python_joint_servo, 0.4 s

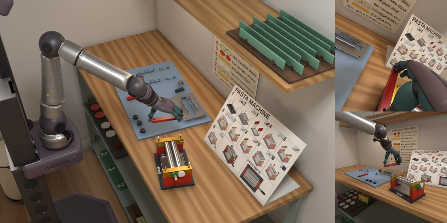R joints -16 12 -55 106 43 40 -46, 487 -193 176, 2 8 -100, 97 -25 0, 96, tips 14 -14 121, 21 112 121, 5 112 123, -12 103 121, -28 102 103. Torso joints 618. Base. Camera -47 -1334 1290, 33 68 -65, 90 -44 -1
arm.servo_j([-0.283, 0.210, -0.961, 1.850, 0.746, 0.701, -0.810])
arm.gripper.move(0.096)
arm.move_thumb(0.014, -0.014, 0.121)
arm.move_index(0.021, 0.112, 0.121)
arm.move_middle(0.005, 0.112, 0.123)
arm.move_ring(-0.012, 0.103, 0.121)
arm.move_little(-0.028, 0.102, 0.103)
torso.move(0.618)
base.move(0.000, 0.000, 0.000)

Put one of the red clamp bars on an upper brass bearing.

arm.servo_j([-0.041, 0.337, -0.887, 1.816, 0.966, 0.754, -1.038])
arm.move_thumb(0.014, -0.006, 0.123)
arm.move_index(0.020, 0.101, 0.125)
arm.move_middle(0.005, 0.104, 0.124)
arm.move_ring(-0.012, 0.104, 0.122)
